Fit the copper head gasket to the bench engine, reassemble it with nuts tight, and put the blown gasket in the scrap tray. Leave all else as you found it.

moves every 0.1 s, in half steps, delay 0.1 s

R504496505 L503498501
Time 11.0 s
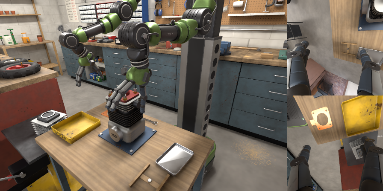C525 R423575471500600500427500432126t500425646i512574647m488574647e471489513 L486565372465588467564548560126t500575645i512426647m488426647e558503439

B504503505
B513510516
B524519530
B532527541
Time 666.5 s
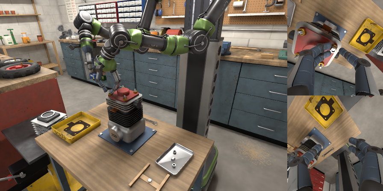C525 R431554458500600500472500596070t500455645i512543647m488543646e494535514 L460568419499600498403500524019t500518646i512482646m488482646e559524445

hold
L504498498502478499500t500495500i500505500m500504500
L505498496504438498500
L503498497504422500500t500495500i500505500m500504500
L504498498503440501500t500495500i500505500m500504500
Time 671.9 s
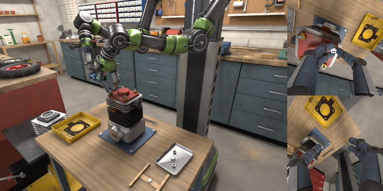C525 R431554458500600500472500596070t500455645i512543647m488543646e494535514 L461568419500600496411502545000t500509645i512490646m488494646e557522443

L508496503499648507500t500489495i500510496
L509496501499650507500
L508496499500650506500
L507494497503642507500
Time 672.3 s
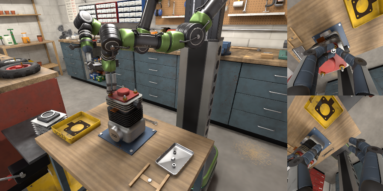C525 R431554458500600500472500596070t500455645i512543647m488543646e494535514 L461568419494600497473502596000t500509645i512490646m488494645e550515438

L506494498504602505500
L504494500503558503500
hold
hold
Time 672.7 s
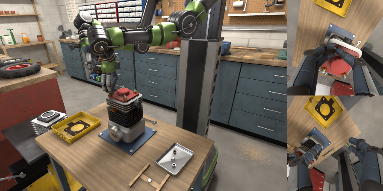C525 R431554458500600500472500596070t500455645i512543647m488543646e494535514 L462568419490599504535500594000t500509645i512490646m488494645e541504434

hold
hold
L503496501500496500500t500494498i500505498m500503499
L503496501500492500500t500501500i500501500m500501500
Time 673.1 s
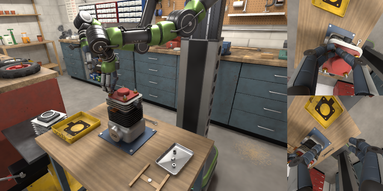C525 R431554458500600500472500596070t500455645i512543647m488543646e494535514 L462568419490599504538500592000t500509645i512490646m488494646e541503434

L503496501499482498500t500502500i500499500m500499500
L501496502499466498500t500502500i500497500m500497500
L499498503498432496500t500503500i500496500m500496500
L500498504498398496500t500506500i500493500m500492500
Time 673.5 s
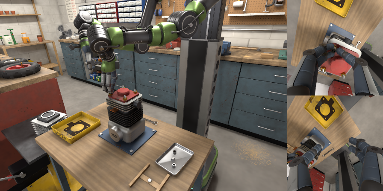C525 R431554458500600500472500596070t500455645i512543647m488543646e494535514 L462568419491600502527500596005t500512645i512488647m488491646e541504434

L500498504500374496500t500506500i500495500m500491500
L500498504502364495500i500497500m500491500
L501498502505362496500m500496500
L500498500505360496500m500500501
